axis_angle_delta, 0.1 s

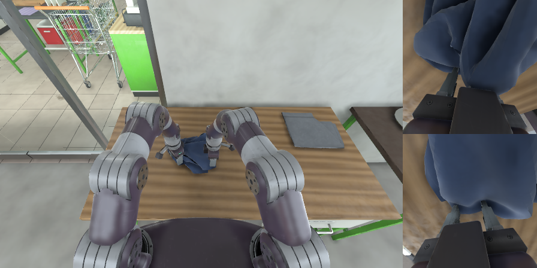R 495 -57 224, -1 0 -100, 100 0 -1, 52. L 498 128 230, 0 1 -100, -78 -62 0, 52. Base. Head 0 52. Camera 19 0 1039, 62 0 -79, 0 -100 0

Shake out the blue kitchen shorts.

right position: -0.2 0.0 -1.3; rotation: -0.39 0.87 -0.29 0.1; gripper: 5.2
left position: 0.0 0.0 -1.1; rotation: -0.05 -1.00 -0.02 0.2
base: 0.0 0.0 0.0
